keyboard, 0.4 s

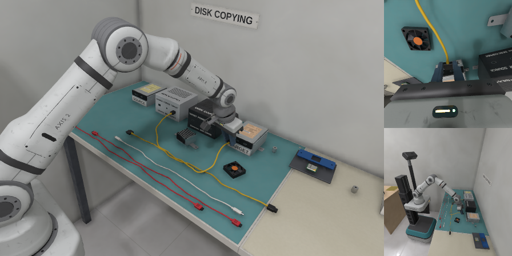R 179 558 798, 27 94 22, -64 0 77, 23. Base. Camera 637, 4 54 84, 100 -7 0

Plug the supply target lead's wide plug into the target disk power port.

> d7 f17 w12 q9 x23
